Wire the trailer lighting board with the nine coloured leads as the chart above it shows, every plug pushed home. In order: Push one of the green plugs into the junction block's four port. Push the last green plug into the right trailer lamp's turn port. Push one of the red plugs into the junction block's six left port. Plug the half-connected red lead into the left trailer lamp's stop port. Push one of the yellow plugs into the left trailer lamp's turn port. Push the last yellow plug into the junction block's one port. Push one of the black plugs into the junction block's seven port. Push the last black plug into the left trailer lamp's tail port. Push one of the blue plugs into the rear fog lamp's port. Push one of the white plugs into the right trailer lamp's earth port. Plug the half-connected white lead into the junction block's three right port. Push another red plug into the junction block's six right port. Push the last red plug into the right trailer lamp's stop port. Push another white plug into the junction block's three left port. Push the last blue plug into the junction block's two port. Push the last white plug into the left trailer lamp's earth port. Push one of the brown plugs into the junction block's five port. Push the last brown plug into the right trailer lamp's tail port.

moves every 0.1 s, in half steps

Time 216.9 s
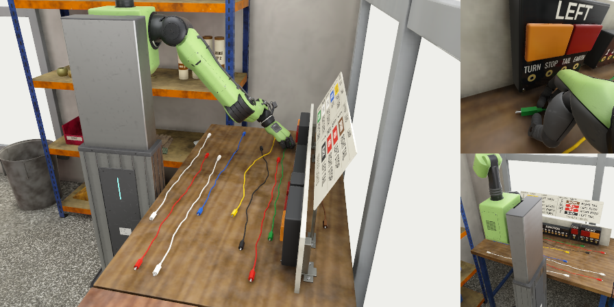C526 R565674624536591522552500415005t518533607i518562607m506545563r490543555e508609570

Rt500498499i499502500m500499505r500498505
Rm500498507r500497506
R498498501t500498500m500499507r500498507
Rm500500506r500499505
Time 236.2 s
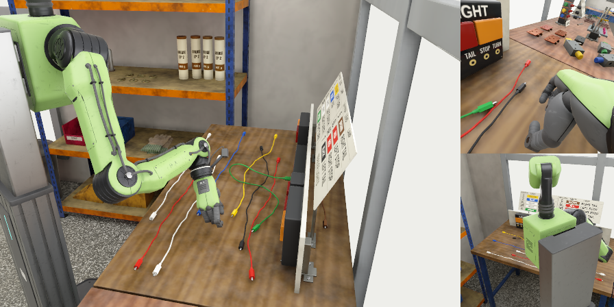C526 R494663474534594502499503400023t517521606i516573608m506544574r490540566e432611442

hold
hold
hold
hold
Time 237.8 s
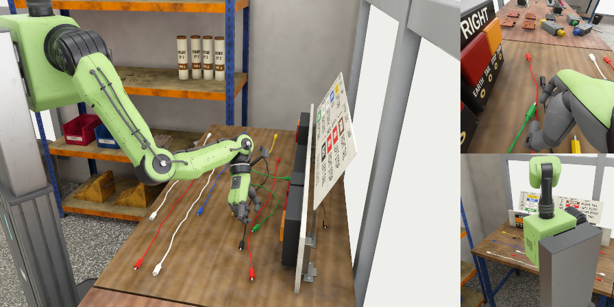C526 R518666480540591489450511414023t517521606i516573608m506544574r490540566e451614468

R502504501499510502500
hold
R500500500
hold
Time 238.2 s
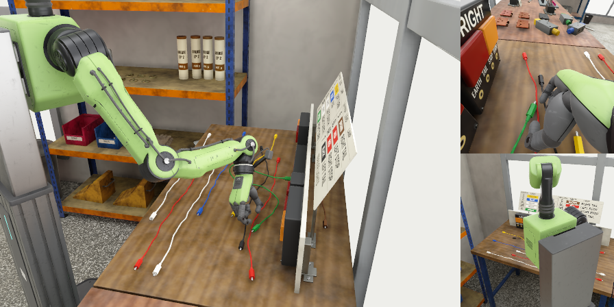C526 R518666480539591487446511417023t517521606i516573608m506544574r490540566e452614470

R500500500499498502500t500504500i500496500
R500496500499490504500t501505500i501495500
R499494497500480506500i501495500
R500492494499466510500t500503500i500496500
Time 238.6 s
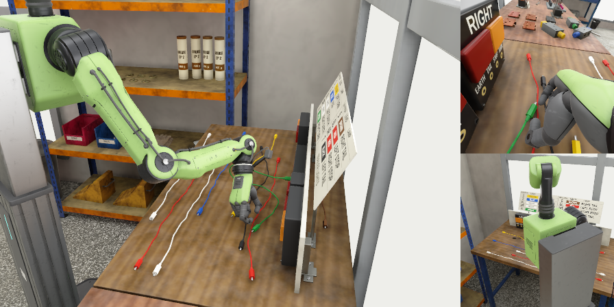C526 R518666480537593490454509411015t517525606i517568608m506544574r490540566e451614469

R501492492497456514500i500497500
R499492491496450518500t500502500
R498492489493446519500t500498500
R498492487491446520500t500502499i500496499m500500499r500500499
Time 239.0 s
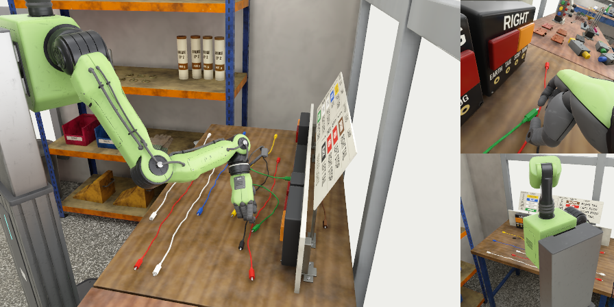C526 R517664478526596499490501401013t517526606i517565608m506544574r490540566e449613461

R497494484488448521500t500501500i500500499m499500500r499500500
R497496484488448521500t500503499i500498499r500500499
R497498484486450521500t501501500i500502500m500500501r500500501
R496500486486450523500
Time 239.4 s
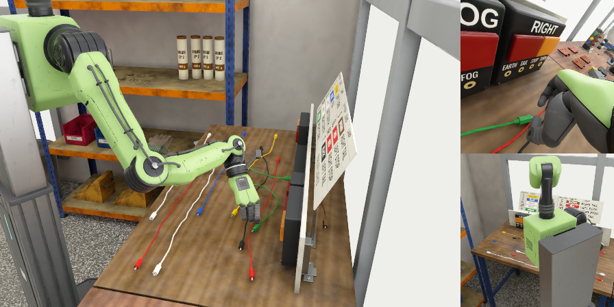C526 R516663474511599497527494404010t518529606i518565607m506543574r490540566e447611454

R496502486486450523500t500499501
R498504487486450523500
R498508489486450521500
R499508491486450521500
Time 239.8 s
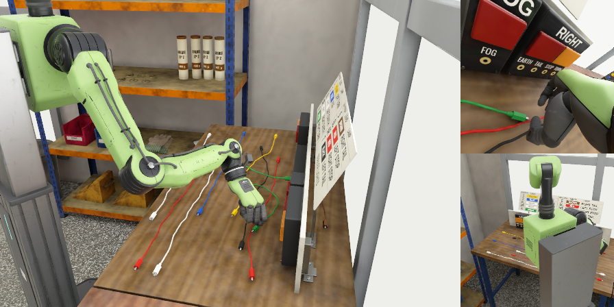C526 R515665471498599487562491422012t517528607i518566607m506544574r490540567e445609448

R498508493487454519500
R499508497491464514500
R500506500493476508500
R502502501496488505500
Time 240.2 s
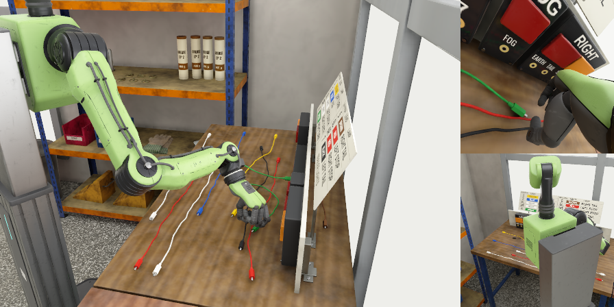C526 R515666470493598480579493439012t517528607i518566607m506544574r490540567e444608445

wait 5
R500500500
hold
hold
R511506512504500501500
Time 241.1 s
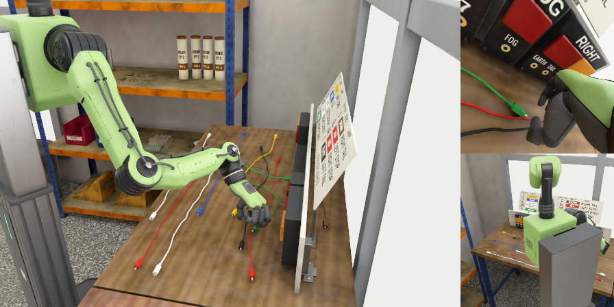C526 R515666470492598479579493439012t517528607i518566607m506544574r490540567e444608446

R519514524506500502500
R519526526508500503500
R511534517508500503500
R504532508506498502500
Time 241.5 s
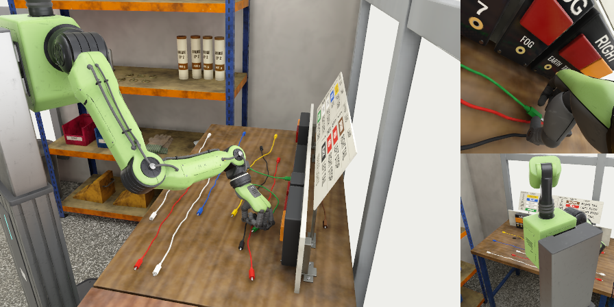C526 R519672475490598485579499439012t517528607i518566607m506544574r490540567e445611451

R501524503504498501500
R500514500
hold
hold
Rt501503501i500496500
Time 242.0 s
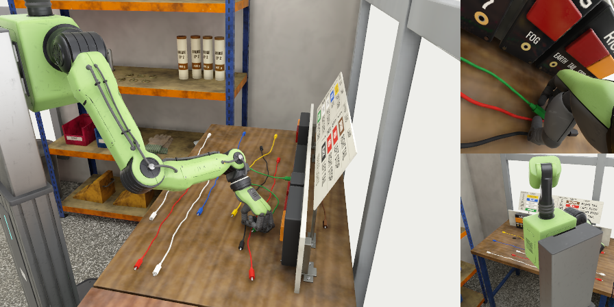C526 R519674476490599486580500440011t516529605i518566607m506544574r490540567e445612453

Rt501504501
Rt502501501i499500500
Rt502503500i500499499m500500499r500500498
Rt502498501i500498500m499500500r500500499
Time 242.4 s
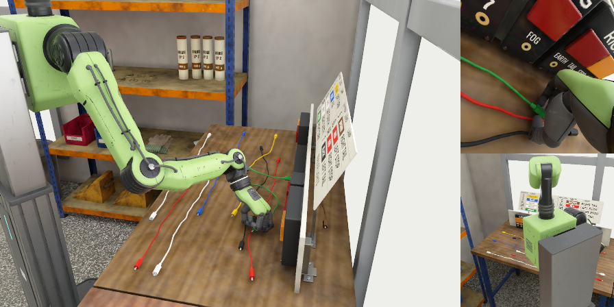C526 R518674476490599486580500440008t516530605i518564607m506544574r490540566e445612453

Rt502501500i501497499m500500499
Rt502504499i501495498m500500497r500500498
Rt502507498i501493497r500500497
Rm500500497
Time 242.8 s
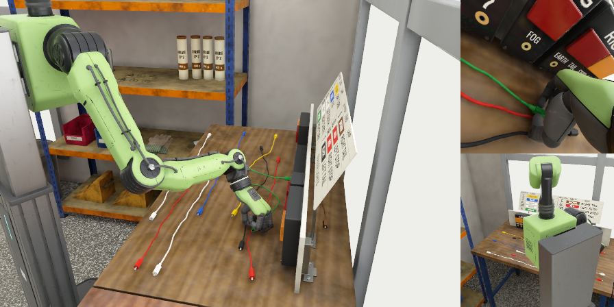C526 R518674476490599486580500440003t517533604i519559606m506543571r490540564e445612453

Rt502506500i501495499m500500497r500500497
Rm500500497r500500497
Rt502506499i501494498m500500497
Rt501504500i500496499m500500497r500501497
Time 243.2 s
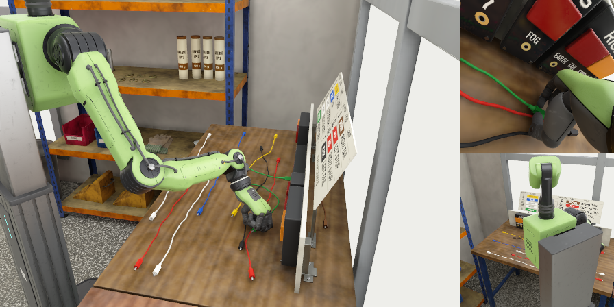C526 R518674476490599486580500440002t517534605i519558607m506544568r490540560e445612453

Rt501502500i500497499
Rm500501499r500501499
hold
Rm500500501r500500502
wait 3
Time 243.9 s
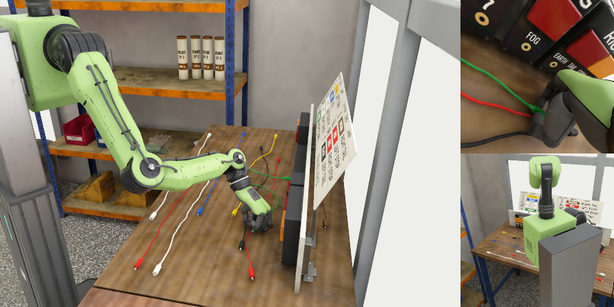C526 R518674476490599486580500440002t517535605i518559607m506544567r490541560e445612453

R501486496496490501500
R501466498491478501500
R497446508487464500500
R493436521485454501500t500504499i501495499
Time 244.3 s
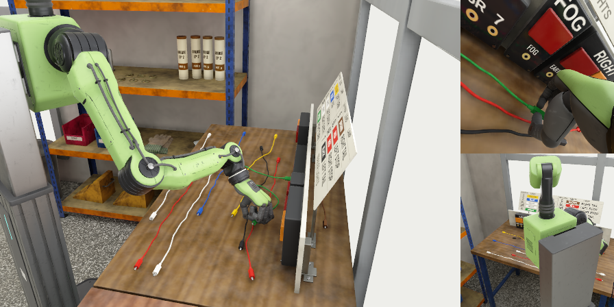C526 R518666476493597478590496456002t518534606i518558607m506544567r490541560e445609448

R486440533485446501500t500505498i501495498r500500499
R481456542487444502500t500506498i501494498m500501499r500501498
R477476547490442503500t500507497i501493496m500501498
R477496549492442506500r500501498
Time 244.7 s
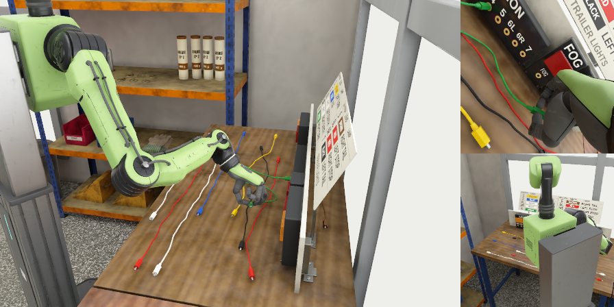C526 R515658485503595468600496497002t518535606i518558608m506545565r490542558e443606442

R477524547492442506500t501508497i502492496m500500498r500501498
R481544538494446506500m500500498
R494548504492464504500
R508540471494482500500
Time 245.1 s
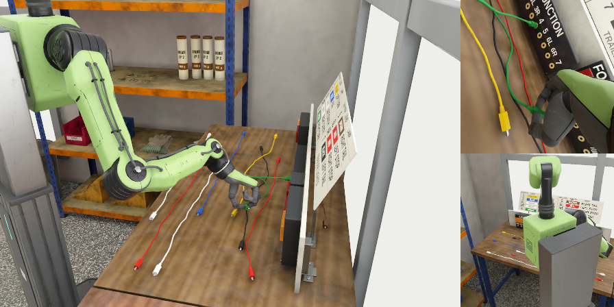C526 R513666488511593465596500529001t518535606i520558608m506545563r490543557e438608441

R520530450494494498500
R522520444495500496500
R518516453
R513518469498502499500
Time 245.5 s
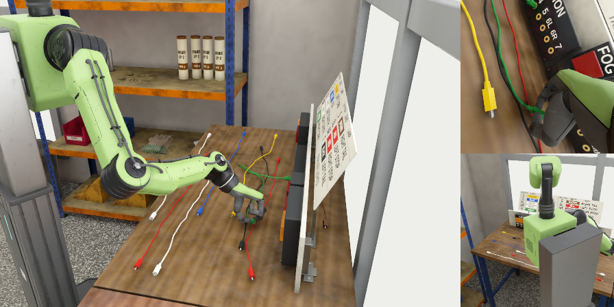C526 R517670478513592462595499530001t518535606i520558608m506545563r490543557e439604437

R510520478
R508520484
R504514489
hold
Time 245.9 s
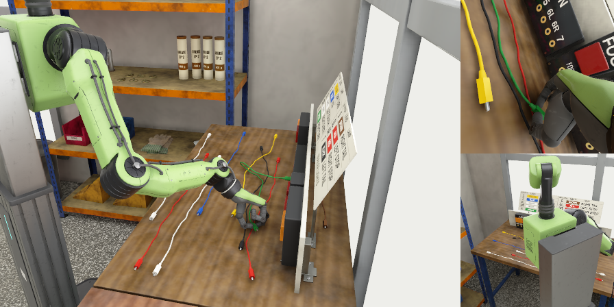C526 R518673476513592462595499530001t517535606i520559608m506545563r490543557e439604437

hold
hold
R500500500500500500500
hold
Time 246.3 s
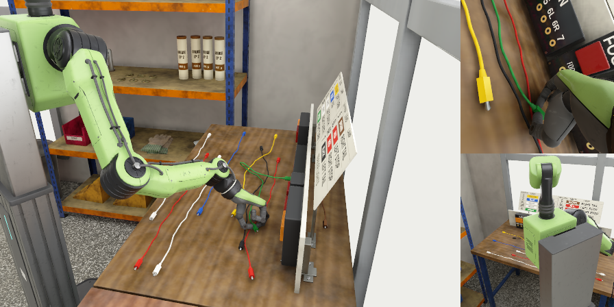C526 R518673476513592462595499530001t517535606i520559608m506545563r490543557e439604437

hold
hold
R500500500
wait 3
Rr500500499
Rt501506497i500493496m500500501r500499500
Rt501501499i499498498m500499505r500498504
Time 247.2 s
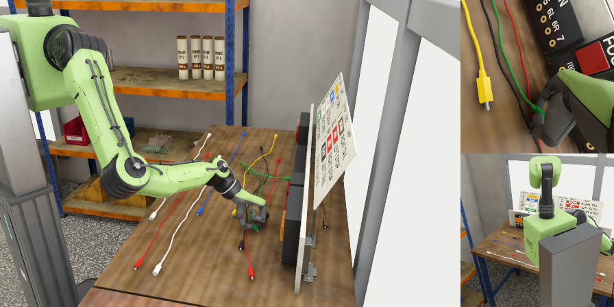C526 R518673476513592462595499530001t517535606i519559608m506545563r490543556e439604437

Rt501496500i499504499m500499509r500500507
Rt501494501i499506500m500501507r500498508
Rt501494501i499506500m500501504r500499506
Ri499503500m500500502
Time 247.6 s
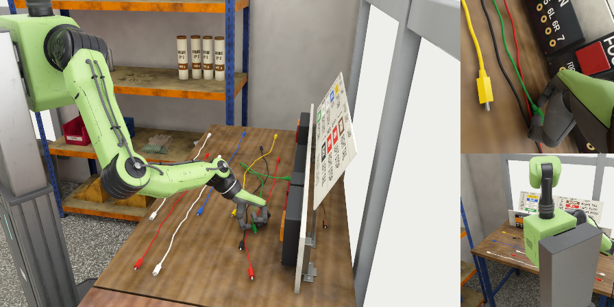C526 R518673476513592462595499530009t517531606i518564608m506545572r490541565e439604437

Rt501496501m500500502
hold
Rm500500502
Rm500499501
Rt500499502
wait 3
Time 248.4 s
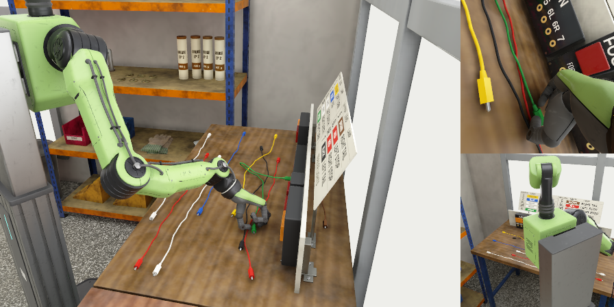C526 R518673476513592462595499530010t517529607i517565608m506543574r490541566e439604437

R501496498502510501500t500499500i500499500
R501488496506522500500t500503499i500497499m500500499r500500499
R501480496511536498500t500501500i500499500m499500500r500499500
R500474500517544495500
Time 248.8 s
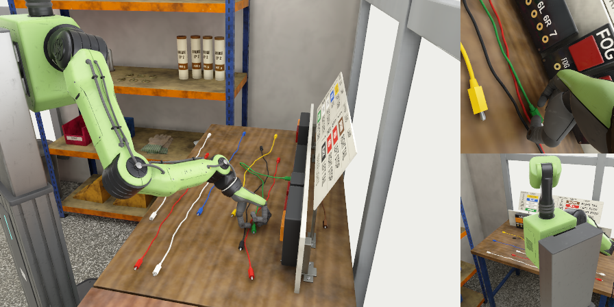C526 R518671475508593465599498515008t517530606i518563607m506543573r490540565e440604438

R499474504519550494500m500500501r500500501
R497476503519554494500
R495482502520554492500
R495484502520554492500
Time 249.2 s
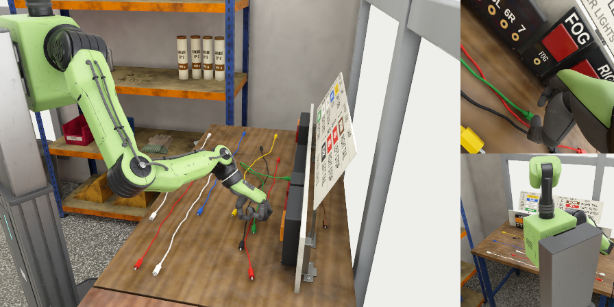C526 R517667477501597477597493476009t517530607i518564608m506543574r490540566e442605440

R495488502520552492500
R494490504518552489500
R492494504518554489500
R492494506518554489500
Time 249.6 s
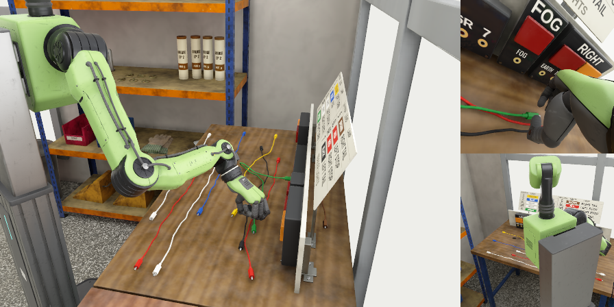C526 R516665478502600491580493440009t517530607i518564608m506543574r490540566e443608444

R492496504517554489500
R494498504517554487500
R494500504515554486500
R495500507515554486500
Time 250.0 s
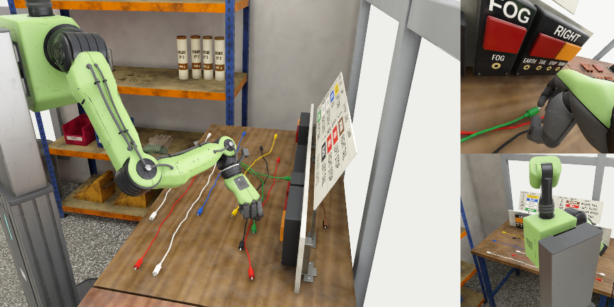C526 R515664479510599501550496413009t517530607i518564608m506543574r490540566e443611449

R495502507513554486500
R496502505512554485500
R495502507512554485500
R496502505510554484500
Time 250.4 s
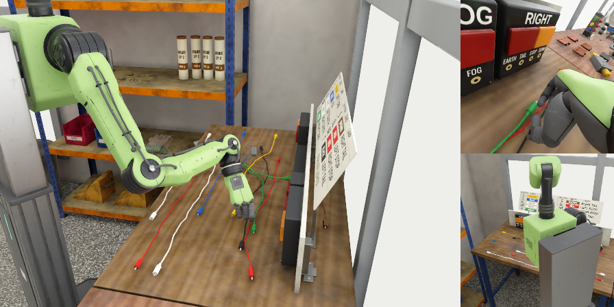C526 R514665481522597504512502401009t517530607i518564608m506543574r490540566e445613456

R496504505508554484500
R496504505508554484500
R496504505506552483500
R497504503503548484500
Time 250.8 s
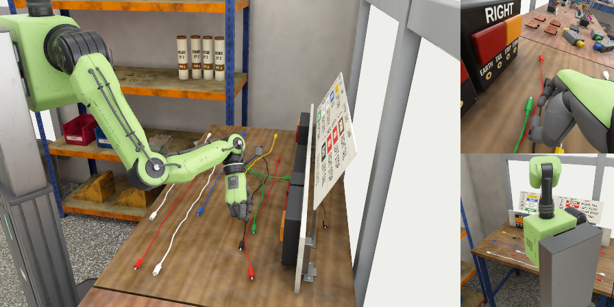C526 R514666482535594499473508404009t517530607i518564608m506543574r490540566e446615463

R497504501502538488500
R497504501501528492500
hold
R500500500501504498500
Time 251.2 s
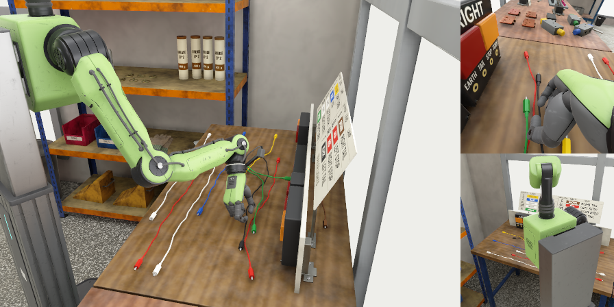C526 R514666482540591492454512412009t517530607i518564608m506543574r490540566e448616467

hold
hold
R509504493497506503500t500496500i500504500
R518510485495512509500t499491500i499509500
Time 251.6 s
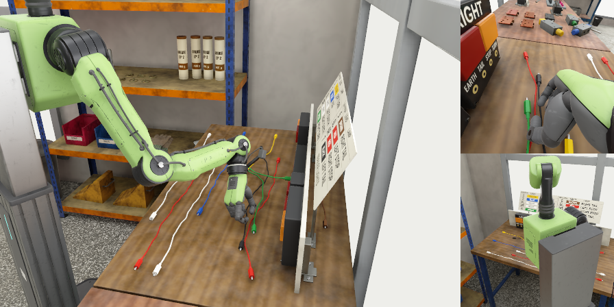C526 R515667481538592489451510413012t517528607i518566608m506543574r490540566e448616467

R523514483494518513500t499491500
R520518484495520515500
R512520489497516516500
R503522497499512515500
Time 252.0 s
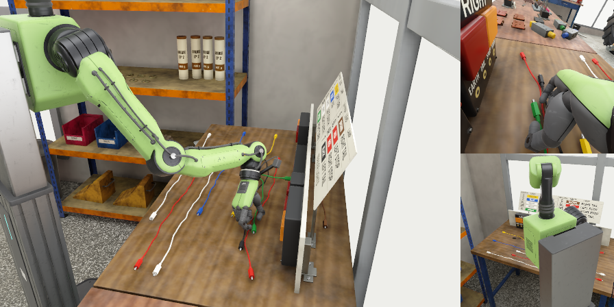C526 R518671477526595482440501420023t516520607i517573608m506543574r490540566e456613475

R500524500500506511500
R499522502
R497514501502500501500
R499506502501500498500
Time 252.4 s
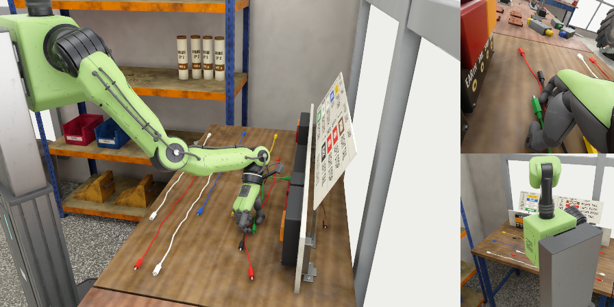C526 R518674477522596482439500421023t516520607i517573607m506543574r490540566e458611479

Ri499501501
Rt501505500i500497501
Rt500503499i499499500r500500499
Rt500506498i500495499m500500498r500500498
Rt500499500i500499501m500501500r500500499
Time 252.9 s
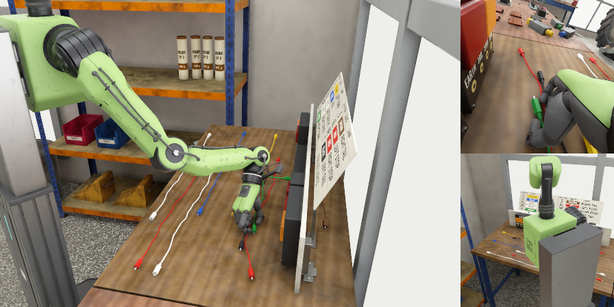C526 R518674477523596482439500421018t517524606i517571606m506543574r490540565e458612479

Rt500503499i500495499m500500498r500500499
Rt500500501i499502502m500500501r500500501
Rt500502500i500497500m500499500
R501504503t500499501i499502502m500500501
Rt500503499i500496500m500500499r500500499
Rt501508497i501492498m500500497r500500497
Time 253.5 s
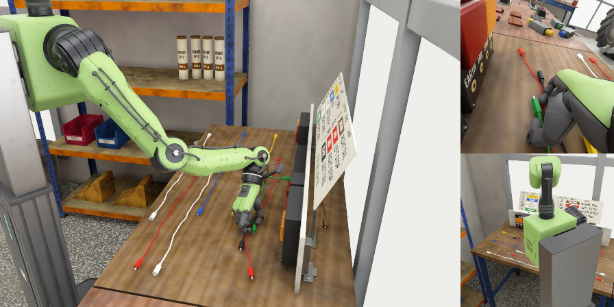C526 R518674477523596482439500421016t517526606i517570606m506543574r490540566e458612479

Rt501502500i500498501m500500501r500500501
Ri500500501m500500501r500500501
R499504502t500503500i500497500m500500499r500500499
R499504502500500500500t500501501i500497502m500500501r500500501
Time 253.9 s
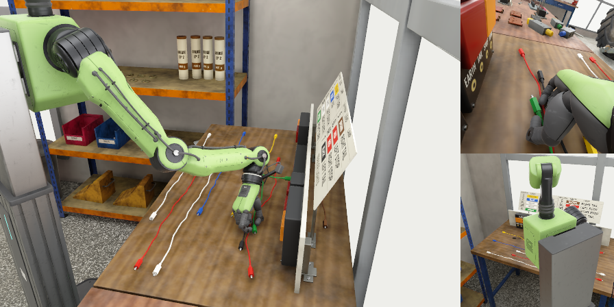C526 R518674477523596482439500421011t518529606i518567606m506543573r490540565e458612479

R499504502t500502501r500500501
Rt501500500i500499501
Rt501506497i501495498m500501498r500500498
Rt500500499i500499500m500501500r500499500
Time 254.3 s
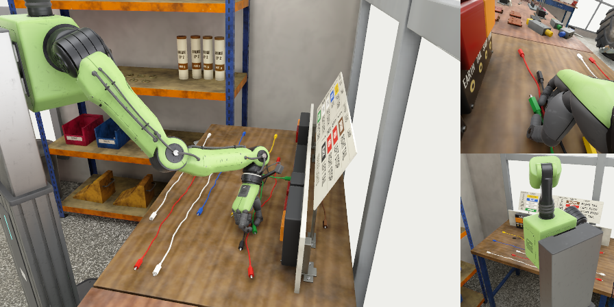C526 R517674477522596482438500421007t518532605i518565606m506543574r490540566e458612479

Rt500503499i501495499m500500498r500500498
Rt500507498i501491498m500500497r500500497
Rt500509496i501490497
Rt501509496i501491497m500500497r500500497
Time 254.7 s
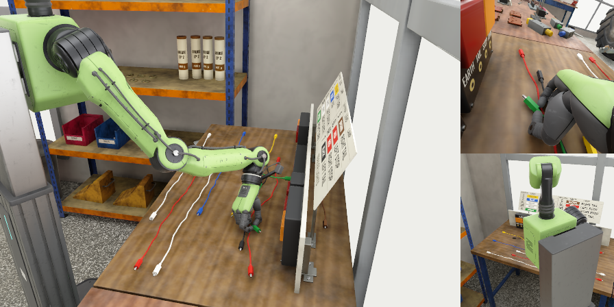C526 R517674477522596482438500421000t518537604i518560605m506544570r490540562e458612479

Rt501508497m500500497r500500497
Ri502491497m500500497
Rm500500497r500501497
Rt501508496i502490496m500500497r500501497
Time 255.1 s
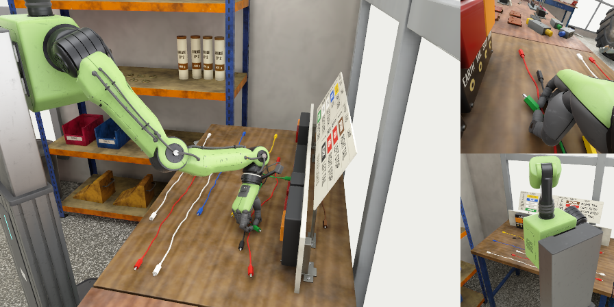C526 R517674478522596482438500421000t518538604i519560606m506544567r490540559e458612479

Rm500500497
hold
Ri501489496m500501498r500501499
hold
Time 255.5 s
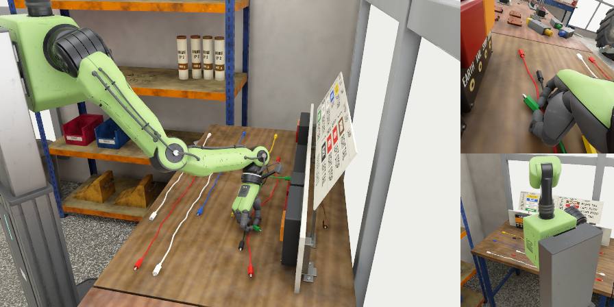C526 R517674478522596482438500421000t518538605i519560606m506544564r490541557e458612479

hold
hold
Rt501509495i502489495r500501499
hold
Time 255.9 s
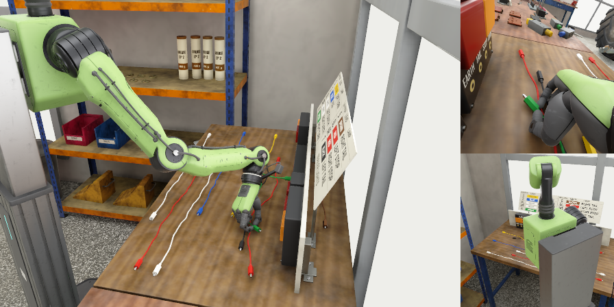C526 R517674477522596482438500421000t518538605i519559607m506545563r490543556e458612479

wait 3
R502504501
hold
hold
R500504500t500508496i501490495m500500501r500500501
Rt500502499i500495498m500499505r500498505
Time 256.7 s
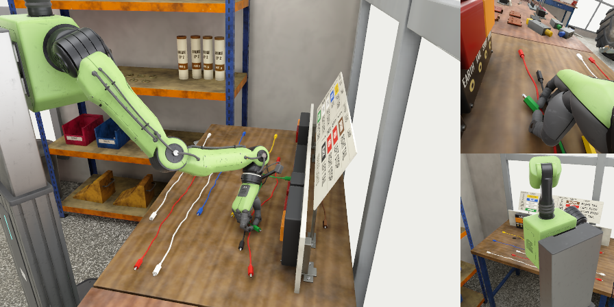C526 R517674478522596482438500421000t518538605i519559607m506545563r490543555e457612479

Rt499496501i499501500m500501507r500498508
R499502502t499493501i499503501m500499509r500500507
Rt499493501i499504501r500499506
Ri499504502
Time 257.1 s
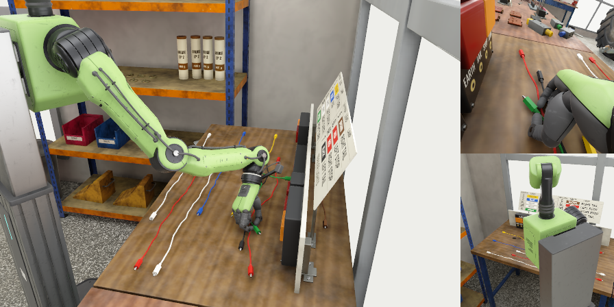C526 R517674478523596482439500421005t517532606i518561607m506543572r490541564e457612479

Rt500499501i499504502m500500502
hold
Ri499504502
hold
